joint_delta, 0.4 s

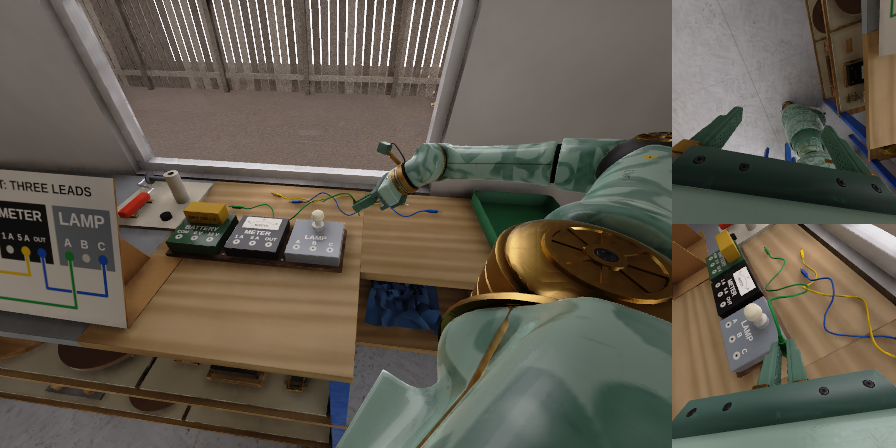R joints 97 108 -105 107 -74 36 -42, 432 -525 111, 68 26 -69, 26 -96 -9, 9. L joints 139 54 -104 97 164 -133 92, 468 310 349, 0 0 -100, 0 -100 0, 110. Torso joints 269. Base. Head -52 41. Camera 147 -67 512, 47 -59 -65, -79 -62 0

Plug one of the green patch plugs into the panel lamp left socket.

R505537419613551216579491 B500500500
